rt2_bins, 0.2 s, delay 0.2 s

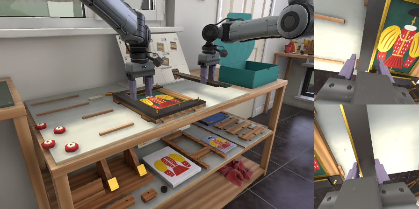R 288 -101 83, 0 -1 -100, 58 -82 1, 43. L 96 201 81, 0 0 -100, 58 -82 0, 57. Base. Camera -636 174 326, 93 -4 -36, -5 -100 -1

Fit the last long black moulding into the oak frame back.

0 108 149 125 128 128 128 172 128 128 128 128 128 128 100 128 128 128
